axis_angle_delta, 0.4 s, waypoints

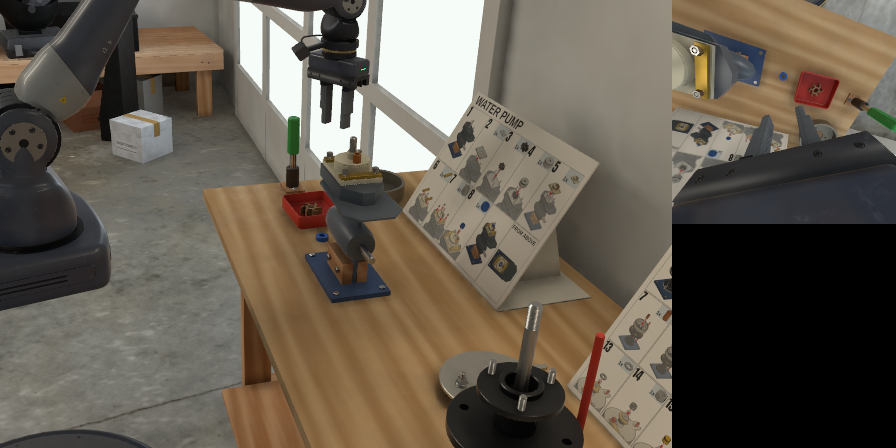R 623 -16 249, -1 -1 -100, -36 93 0, 35. Base. Camera -101 -1210 700, 47 77 -43, 86 -51 4

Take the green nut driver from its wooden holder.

position: 2.6 14.6 -2.0; rotation: 0.02 -0.02 1.00 19.4; gripper: 4.4
base: 0.0 0.0 0.0
